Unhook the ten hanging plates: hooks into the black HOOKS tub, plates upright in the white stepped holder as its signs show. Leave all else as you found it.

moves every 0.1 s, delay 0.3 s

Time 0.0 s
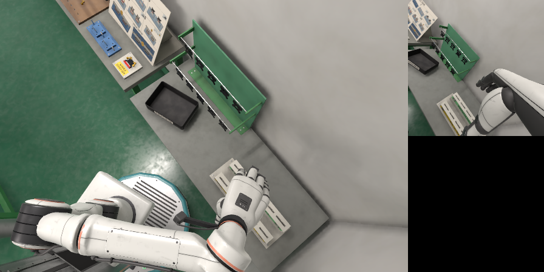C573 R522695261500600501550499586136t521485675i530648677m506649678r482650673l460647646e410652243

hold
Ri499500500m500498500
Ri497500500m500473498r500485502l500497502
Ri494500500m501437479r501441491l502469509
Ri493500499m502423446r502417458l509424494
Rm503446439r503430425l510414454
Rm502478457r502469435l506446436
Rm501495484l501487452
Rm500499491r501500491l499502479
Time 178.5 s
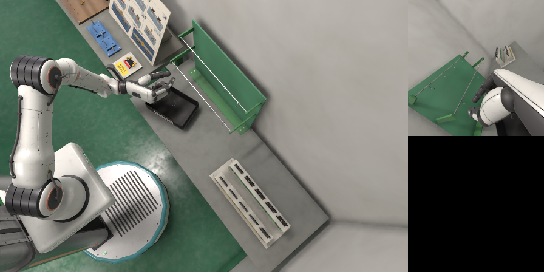C573 R461756395578514561561500421004t521548676i522584678m509562605r486557593l470555584e385658340

hold
hold
hold
R500499498
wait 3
R506498500
R513498501501501500500
R516498503
R515499504
R513498505
R510498505
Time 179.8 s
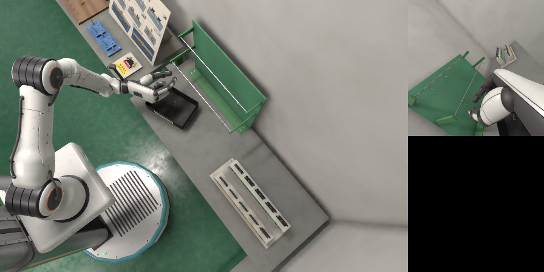C573 R464755395579514560561500421004t521548676i522584678m509562605r486557593l470555584e387659339

R505498503
R501499500
hold
Rt500505500i500496500
hold
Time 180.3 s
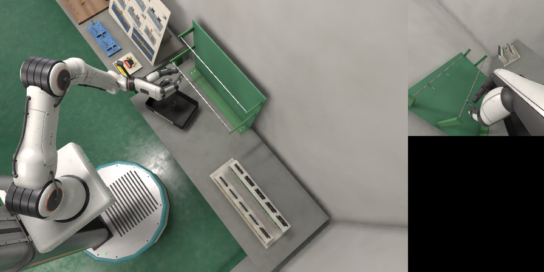C573 R471755398579513560561500420004t521548676i522584678m509562605r486557593l470555584e391660340

hold
Rt500504500i500496500
Rt500504500i500496500
Rt500504500i501496500
Rt500504500i501495500
Rt500500499i500499500
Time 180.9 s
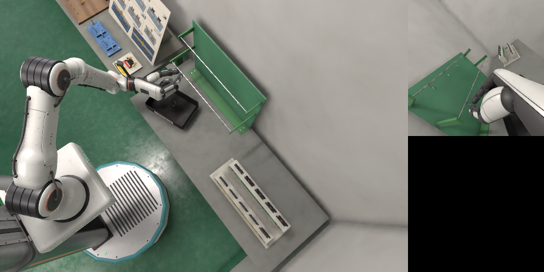C573 R471755398579514560561500421000t521554676i523580678m509562605r486557593l470555584e391660340

Rt500501499i500498499m500499498r499500498l501501498
Rt500504499i500497499m500500497r499501497l501501497
Rm500500496r500501497
Rm500500497r500501497l500500498
hold
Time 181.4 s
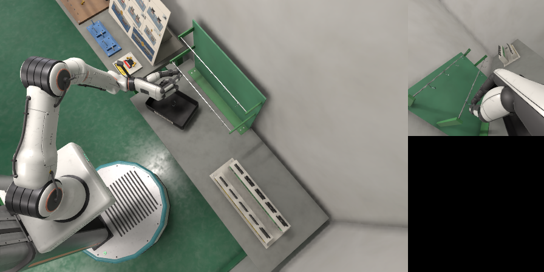C573 R471755398579514560561500421000t521556676i523577678m509562605r486557593l470555584e391660340

Rm500500499l500500499
hold
R500497499
R501495500
R503495501
R505497502
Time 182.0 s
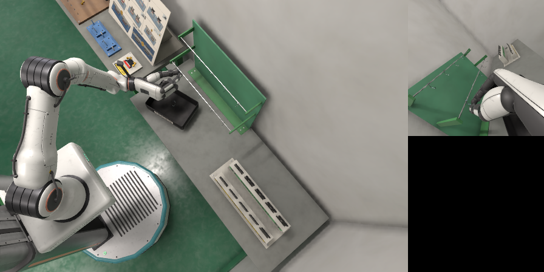C573 R471755398579514560561500421000t521557677i523577679m509562600r486558589l469556581e391660340

R506500503
R505503502
R502505500498500503500
R498506498495500507500
R494504495492500511500
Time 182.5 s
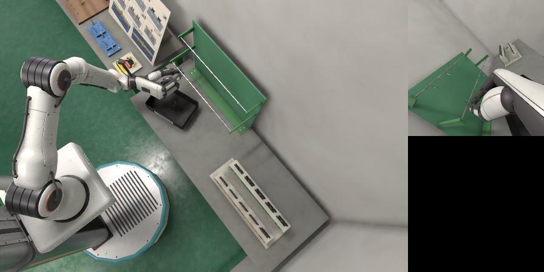C573 R473754400579514560561500421000t521557677i523577679m509562600r486558589l469556581e392660339

R490501492490500514500
R490500489490498512500
R495502489492494507500
R499505489492490505500
R500506488491487505500
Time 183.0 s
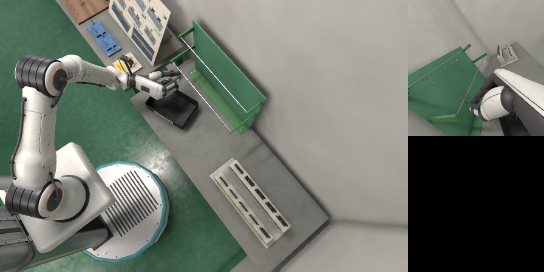C573 R471758398575532558561500420000t521557677i523577679m509562600r486558589l469556581e391654336

R499506486491486505500
R499507485491485505500
R498507486491485505500
R499507486490486505500
R499507487490486505500
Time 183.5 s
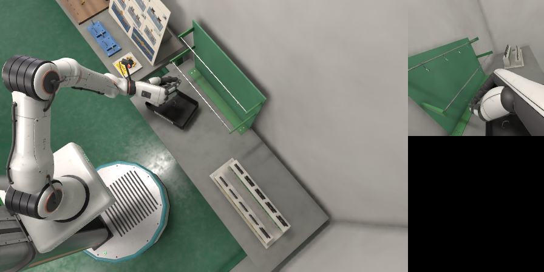C573 R469762393559549564575495434000t521557677i523577679m509562600r486558589l469556581e393644329

R499508487491486506500
R499507487491486506500
R500507487490485505500
R500507487490485505500
R499507487491485505500t501502500m500500499
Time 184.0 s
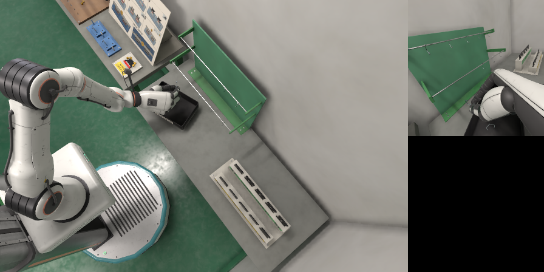C573 R467768386536566566590493458000t521557677i523577679m509562600r486558589l469556581e399636321

R499507488491486505500
R499507489491487505500
R500505491493489504500
R500503492495491503500
R500502495497495502500
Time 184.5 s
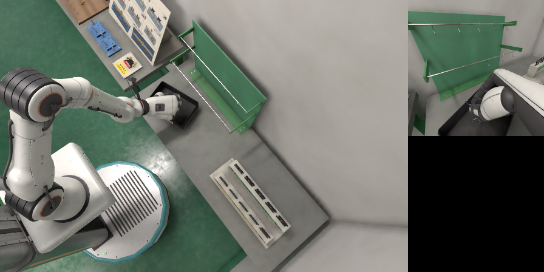C573 R465774380512580559599496486000t521557677i523577679m509562600r486558589l469556581e406631311

hold
hold
R500498499500500500500
hold
hold
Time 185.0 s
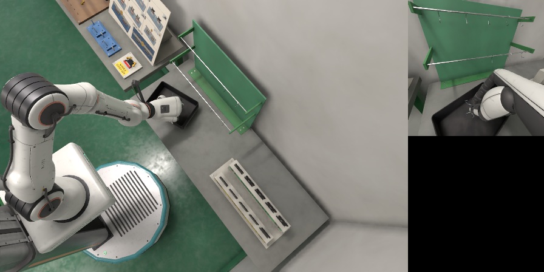C573 R464776377500585553600500499000t522557677i523577679m509562599r486558589l469556581e409629307

hold
R500506501
R502513504501500500500
R503518505
R503518504
R502515503
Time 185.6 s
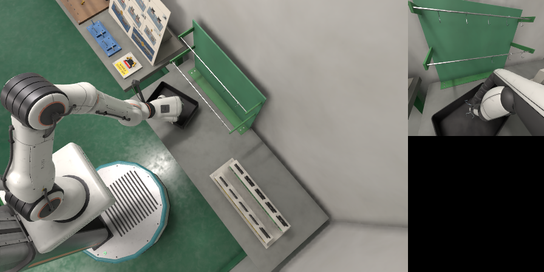C573 R465777377500585552600500499000t522557677i523577679m509562599r486558589l469556581e409630308

R501512502
R501506501t500501500i500499500
Rt500499500i500501500
Rt500498500i500501500
Rt500498500i500502500
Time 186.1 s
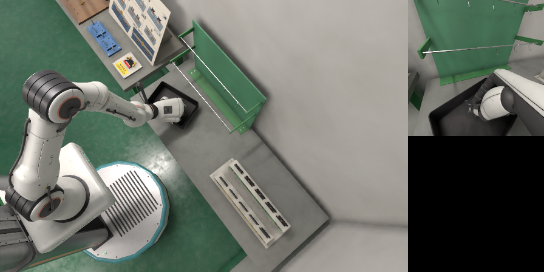C573 R466786380500585553600500499000t522557677i523577679m509562599r486558589l469556581e414637314

Rt500497500i499503500
Rt500494500i499506500m500500502r500500501l500500501
Rm500500503r500500503l500500502
Rt500497499m500500503
Rm500500503r500500503l501500502
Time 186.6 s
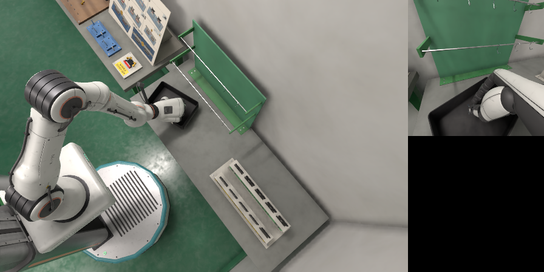C573 R466787380500585553600500499000t521554677i523579679m509562599r486558589l469556581e414638314

Ri500500499r500499502
Rm499500502r500499502l501499502
hold
hold
R497487495t500499500i500502500
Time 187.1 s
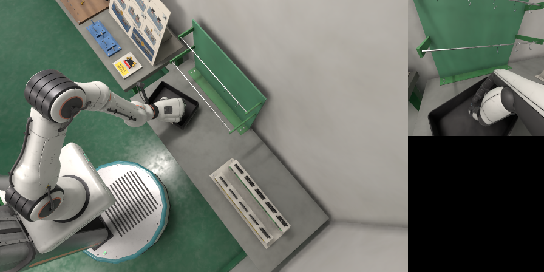C573 R466787380500585553600500499002t521550676i522583678m509562604r486558593l470556583e414638314

R496475492
R498469489503503499500t500499500i500502501
R500471488505506498500
R503479490508508496500
R506488492511511494500
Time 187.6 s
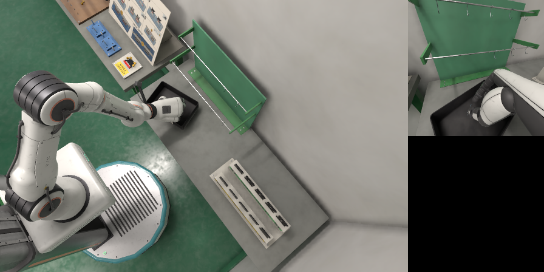C573 R465780378501584554600500498003t521549676i523583677m508562605r486557594l470555585e411634311

R507492492512513494500
R508492492512513494500
R508492492513513493500
R508492492513513493500
R508493492512513493500
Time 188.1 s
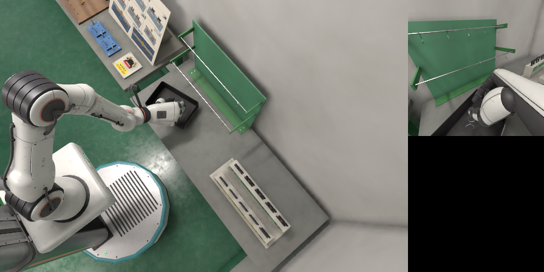C573 R469770373519573566598494479004t521549676i523585678m508562605r486557594l470555585e408630309

R509492492512513493500
R509492493513513493500
R509492493513514493500
R508493494513514493500
R508493494513513493500
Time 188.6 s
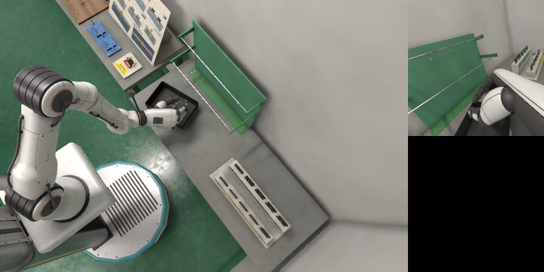C573 R475765370543554573589490455004t521548676i523585678m508562605r486557594l470555585e408637317

R509492494513513493500
R509492494512513494500
R509493494512513494500
R508493495511512494500
R506494496509509495500
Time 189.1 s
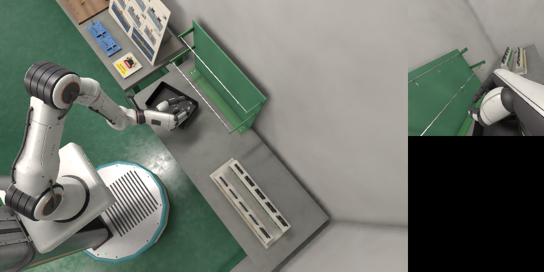C573 R481759366565530569574494433004t521548676i523585678m508562605r486557594l470555585e406645326

R504496497506506497500
R502498498503504498500
hold
R500499499
hold
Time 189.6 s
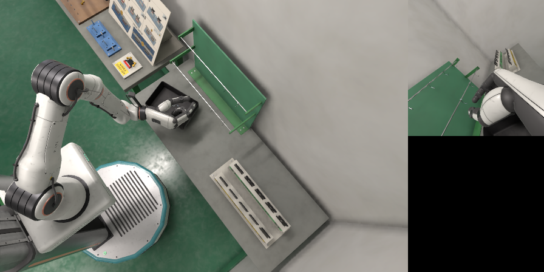C573 R485756364578514561562500421004t521548676i523585678m508562605r486557594l470555585e406651330

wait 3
R506498500
R513497501
R516497503
R516497504501500501500
R513498506
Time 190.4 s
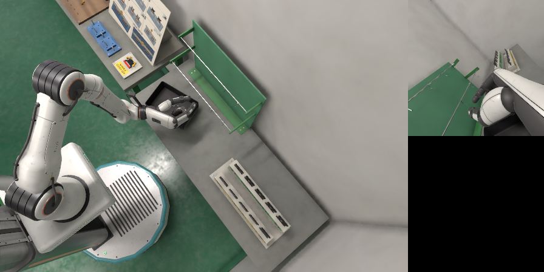C573 R486756364579514560561500421004t521548676i523585678m508562605r486557594l470555585e406652331

R510499505500500500500
hold
hold
hold
R500499499t500502500i500496500
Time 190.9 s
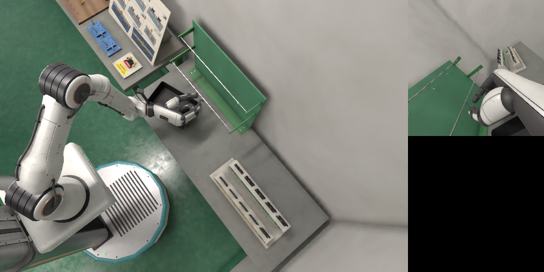C573 R494755368578514560561500421004t521548676i523585678m508562605r486557594l470555585e410653329

Rt500505500i500494500
Ri500494500
Rt500504500i501494500
Rt500504500i501494500
Rt500504500
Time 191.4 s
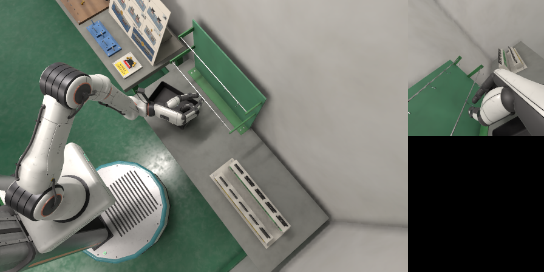C573 R494755368578514560561500421000t521550676i523581679m508562605r486557594l470555585e410653329

Rt500504500
Rt500502499i500495498
Rm501500498r500501497l500501498
Rm501500496l500501497
Rr500501496l500501497
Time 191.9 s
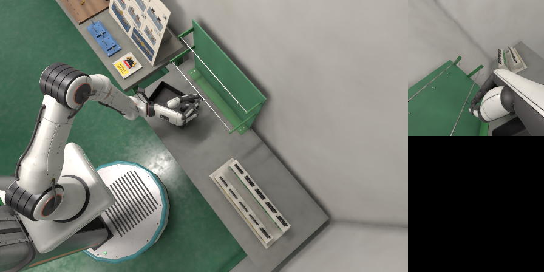C573 R494755368578514560561500421000t521555677i523576679m508562605r486557594l470555585e410653329

R500498499m500500497l501500498
R501496499
R502494500
R504496502
R505499503
